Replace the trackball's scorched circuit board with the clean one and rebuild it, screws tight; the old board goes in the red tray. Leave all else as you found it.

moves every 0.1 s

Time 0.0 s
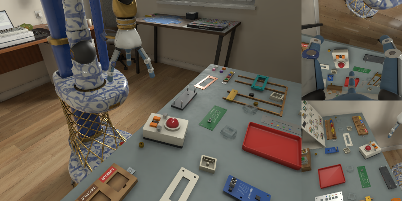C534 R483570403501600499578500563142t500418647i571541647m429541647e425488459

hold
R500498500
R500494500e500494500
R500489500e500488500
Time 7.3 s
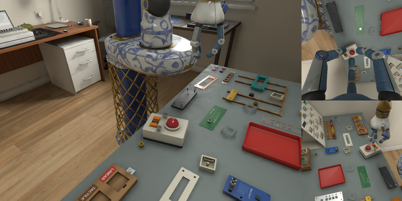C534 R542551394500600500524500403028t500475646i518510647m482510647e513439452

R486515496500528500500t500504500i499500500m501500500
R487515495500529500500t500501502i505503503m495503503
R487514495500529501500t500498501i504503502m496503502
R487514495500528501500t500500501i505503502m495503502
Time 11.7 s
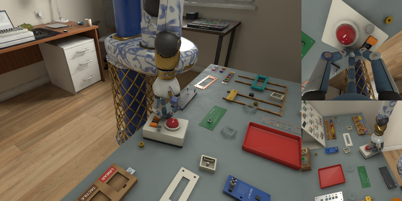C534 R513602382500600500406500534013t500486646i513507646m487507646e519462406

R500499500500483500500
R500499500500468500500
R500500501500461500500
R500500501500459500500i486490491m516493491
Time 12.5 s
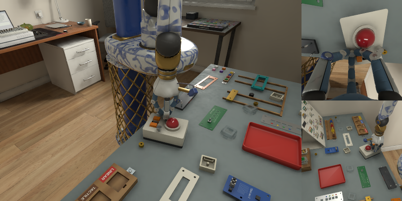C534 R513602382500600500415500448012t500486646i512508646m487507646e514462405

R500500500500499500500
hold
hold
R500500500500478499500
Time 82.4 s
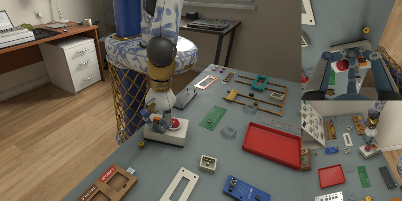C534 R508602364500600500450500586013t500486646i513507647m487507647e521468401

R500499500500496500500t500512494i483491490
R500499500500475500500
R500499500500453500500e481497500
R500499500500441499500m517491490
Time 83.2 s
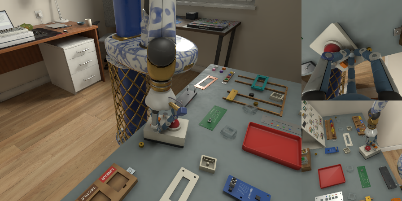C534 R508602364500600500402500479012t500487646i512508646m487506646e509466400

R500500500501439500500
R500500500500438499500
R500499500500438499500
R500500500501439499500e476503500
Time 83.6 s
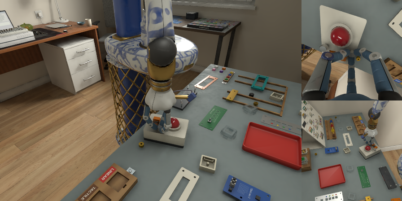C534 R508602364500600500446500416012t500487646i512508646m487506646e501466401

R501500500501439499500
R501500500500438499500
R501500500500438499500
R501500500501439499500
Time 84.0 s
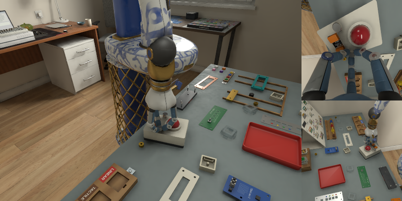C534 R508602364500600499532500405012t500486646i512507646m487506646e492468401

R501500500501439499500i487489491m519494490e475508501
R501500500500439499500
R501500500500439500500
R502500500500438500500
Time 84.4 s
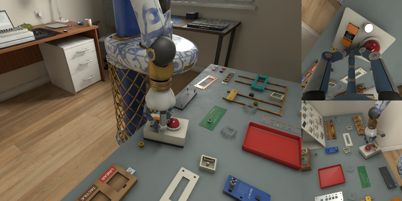C534 R508602364500600500597500476012t500486646i513506646m488506646e483471401

R502500500501442500500e477511501
R501500501501463499500
Ri484492491m516494491
R501500501500498500500
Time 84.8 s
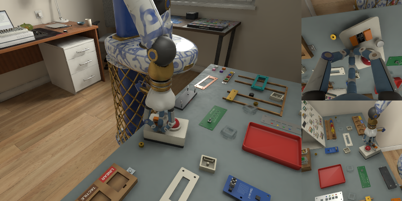C534 R508602364500600500595500531012t500486646i514506646m489507646e476474402

Rt500512494i486493492m514494492
Rt500513493i484492491m516493491
Rt500510495i488494493m512495493
Rt500503498i496498498m504498498
Rt500499500i501500500m499500500
Rt500499500i501500500m499501500
Rt500499500i501501500m499501500
Rt500498500i502502500m499502500
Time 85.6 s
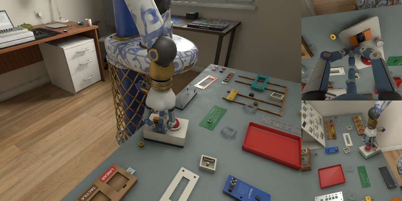C534 R508601364500600500595500531017t500483647i515507646m487508646e476474402

Rm498501500
Ri501501500m499501500
R500500500500504500500
R500498500500525500500
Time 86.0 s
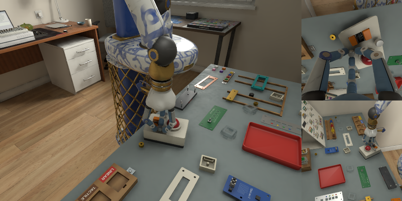C534 R508602364500600500597500525020t500482647i517508646m486509647e476474402

R500497500500548500500
R500497500500559501500
R500498500500562501500m499501500
R500499500500562501500
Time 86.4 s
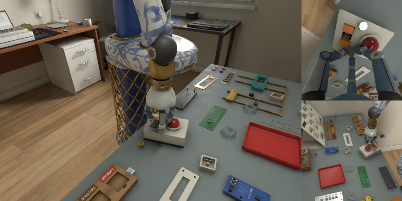C534 R508601364500600500589500454020t500482647i517507646m485509646e485469402

R500500500499562500500i500501500e520493499
R500500500499562501500i500502500m499500500
R499500500500561501500
R500499500500561501500m499500500
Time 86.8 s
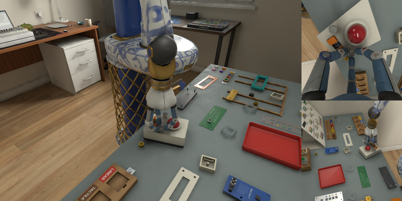C534 R508601364500600500507500400021t500482647i516509646m484509647e494467401

R500499500500561500500t500499500
R500500500499562500500
R499500499499562501500
R500500500500561501500e518499500
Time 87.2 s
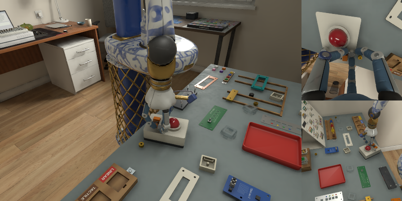C534 R508601364500600500426500433022t500481647i516509646m484509647e503466401

R500499500500561501500
R500499500500561501500
R500500500499561501500
R500500500499562500500
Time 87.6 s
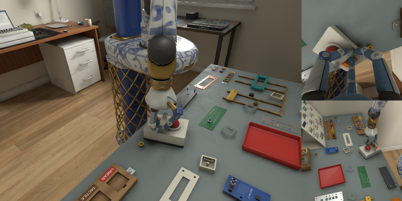C534 R508601364500600500400500505022t500481647i516509646m484509647e511466401

R500500500500561500500
R500502500500561501500e518503499
R500503500500557501500
R500502500500536500500
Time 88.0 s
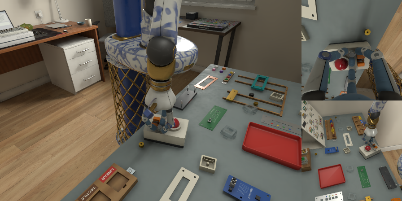C534 R508602364500600500446500584022t500481647i516509646m484509647e518467401

R500501500500514500500
hold
hold
Rt500503500i498499500m502499500
Rt500505500i496498500m504497500
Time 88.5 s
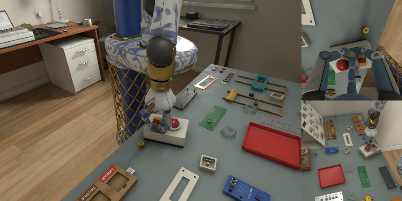C534 R508602364500600500450500587021t500481647i516509646m484509647e519467401

Rt500505500
Rt500505500i496498500m504497500
Ri500501500m500500499
Rt500505498i494497497m507496497
Rt500509495i488493493m513493493
Rt500512493i483490490m518490490
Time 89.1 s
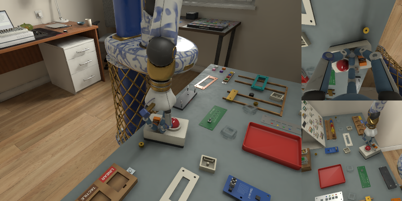C534 R508602364500600500450500586013t500487647i513508646m487508647e519467401

R500500500500496500500
R500500500500475500500
R500499500500452500500
R500499500500441499500
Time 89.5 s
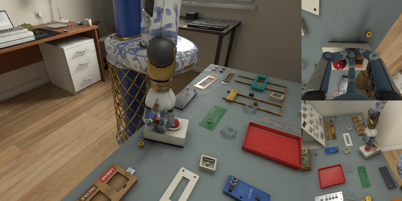C534 R508602364500600500423500564012t500487646i512507646m487507647e517467401

R500500500500439499500
R500500500500438499500
R500500500500438500500
R500500500500438499500
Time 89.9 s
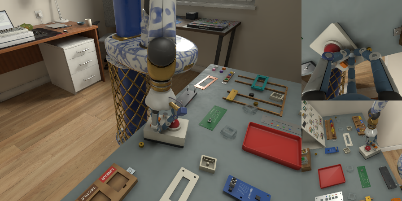C534 R508602364499600500402499479012t500487646i512507646m487507646e509466401

R500500500501439499500e477500500
R500500500501439499500
R500500500500439499500
R500500500500439499500
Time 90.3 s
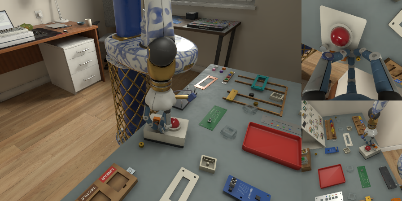C534 R508602364500600500455500411012t500487646i512507646m487506646e500466401

R500500500500439500500i486491491m517493490
R501500500501439500500
R501500500501438499500e474506500
R500500500501438499500
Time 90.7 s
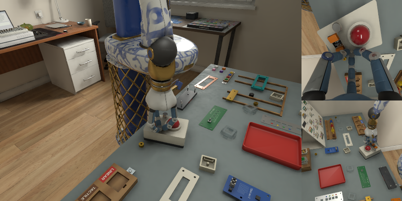C534 R508602364500600500542500409012t500486646i512506646m487507646e491468401

R501500500500439499500
R501500500500439499500
R501501501501439499500e476510502
R501501500501438500500
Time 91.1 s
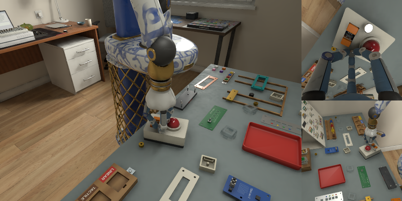C534 R508602364500600500597500476012t500486646i513506646m488507646e482471401

R501500500500442500500
R501499501500463499500
R501498501t500513493i484494491m515492491
hold
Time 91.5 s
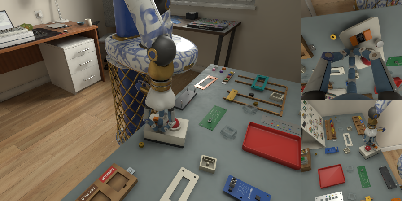C534 R508601364500600500595500531012t500486646i513506646m488507646e476474402

hold
hold
Rt500506497i492496496m508496496
Rt500499500i500499500m501500500
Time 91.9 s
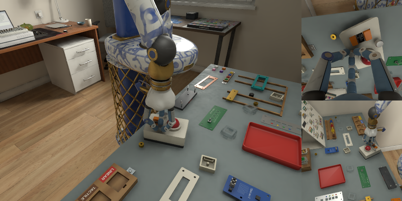C534 R508601364500600500595500531013t500486646i513506646m488507646e476474402

Ri501500500m499500500
R501499500t500499500i501501500m499501500
R501499500500500500500t500499500i501502500m498501500
Rt500498500i502502500m498502500
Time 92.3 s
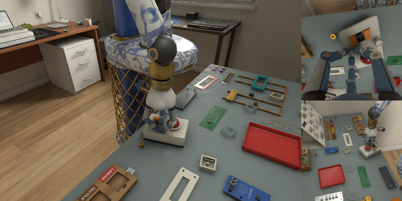C534 R508601364500600500595500531017t500483647i515507646m486508646e476473402

hold
Rt500499499i500500499
hold
hold
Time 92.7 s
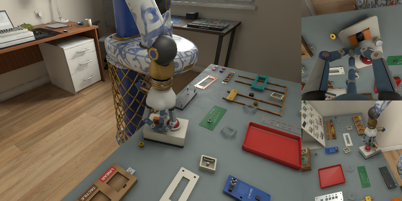C534 R508601364500600500595500531020t500481646i515508645m484509646e476473402

hold
Ri501501501m499500500
Ri501502501
Rt500499501
Rm499501500
R500497500
R500490500
R500486500e495493508
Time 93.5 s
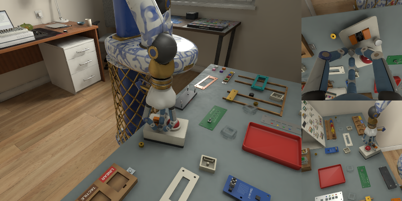C534 R508599364500600500595500531022t500480647i516509646m483510646e476472403

R500485501
R499490500
R500495500
hold
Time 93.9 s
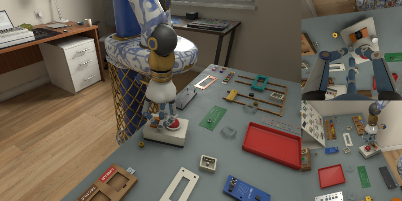C534 R508595364500600500595500531022t500480647i516509646m483510646e475470405

hold
hold
R500498500t500495499i505503500m495503500
R500497500500499500500t500489499i510506500m491505500
R501497501500498500500t500484500i514508500m487508500
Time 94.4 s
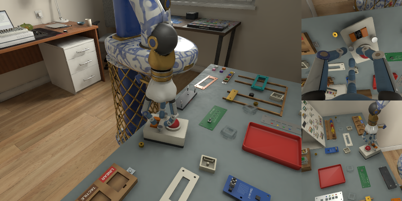C534 R508594364500600500595500531031t500476646i520511646m479512646e475470406

R502498502500497500500t500483500i516509500m485509500
R503498502500496500500t500482500i517510500m484509500
R503499502500496500500t500482500i517510500m483509500
R503500502500496500500t500482500i517510500m483510500
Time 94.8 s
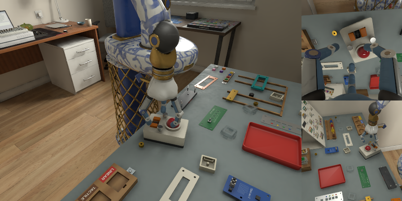C534 R509593365500600500593500536069t500456646i536521646m464521647e475469406

R503500502500496500500t500482500i516510500m483510500
R503499502500496500500t500483500i516509500m484509500
R503499502500496500500
R503500502500496500500
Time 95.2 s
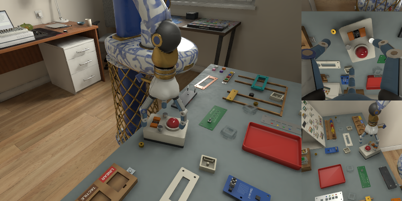C534 R510593366500600500591500542118t500433647i558533647m442533647e476469406

R503500502500496500500
R503500502500496500500
R503500502500496500500
R503500502500496500500
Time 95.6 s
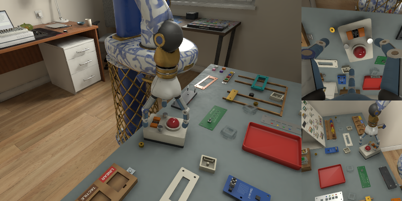C534 R512593367500600500588500547121t500431647i560534647m441534647e476469406

R503500502500497500500
R503500502500497500500
R503500502500496500500
R503500502500496500500
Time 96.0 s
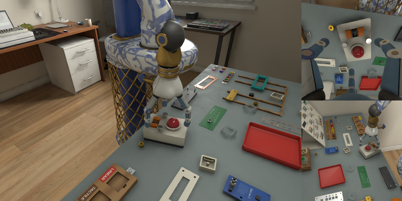C534 R513594368500600500586501552121t500431647i560534647m441534647e477469406

R503500502500496500500
R503500502500496500500
R503500503500496500500
R503500502500496500500
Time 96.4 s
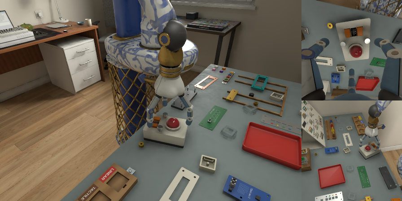C534 R514594369500600500582501557121t500431647i560534647m441534647e477469406

R502500502500496500500
R502500502501496500500
R503500502500496500500
R503500502500496500500
